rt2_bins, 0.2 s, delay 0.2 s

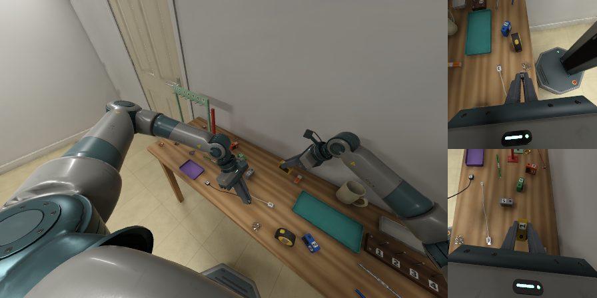R 657 -40 165, 21 48 -85, 92 -39 0, 25. L 423 70 143, -11 -52 -85, -97 22 -1, 10. Base. Head 25 45. Camera 130 35 716, 64 30 -71, 42 -91 0

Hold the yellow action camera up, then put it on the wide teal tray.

0 112 113 158 129 129 141 254 130 137 164 129 128 133 255 128 128 128 128 128
